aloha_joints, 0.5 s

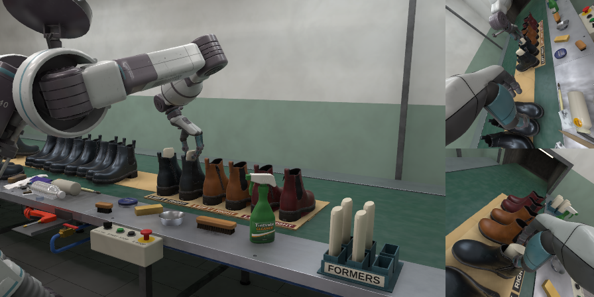R joints 135 9 -116 92 88 -96 158, 733 44 951, 7 7 -99, 23 -97 -5, 22, tips 22 36 153, 30 79 155, 6 78 154. L joints 117 116 -81 128 108 -57 -44, 444 539 1062, 20 17 -96, -67 74 -1, 60, tips 21 -17 153, 30 -98 155, 6 -98 154. Torso joints 423. Base. Camera -403 -1236 1253, 71 68 -16, 69 -72 1
[2.050, 2.020, -1.420, 2.227, 1.879, -1.003, -0.765, 0.51, 0.021, -0.017, 0.153, 0.030, -0.098, 0.155, 0.006, -0.098, 0.154, 2.352, 0.155, -2.032, 1.610, 1.538, -1.667, 2.756, 0.19, 0.022, 0.036, 0.153, 0.030, 0.079, 0.155, 0.006, 0.078, 0.154, 0.423, 0.000, 0.000, 0.000]

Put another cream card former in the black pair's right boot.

[2.050, 2.020, -1.420, 2.227, 1.879, -1.003, -0.764, 0.51, 0.021, -0.017, 0.153, 0.030, -0.098, 0.155, 0.006, -0.098, 0.154, 2.355, 0.156, -2.030, 1.612, 1.539, -1.669, 2.757, 0.20, 0.021, 0.035, 0.153, 0.031, 0.080, 0.155, 0.006, 0.080, 0.154, 0.423, 0.000, 0.000, 0.000]
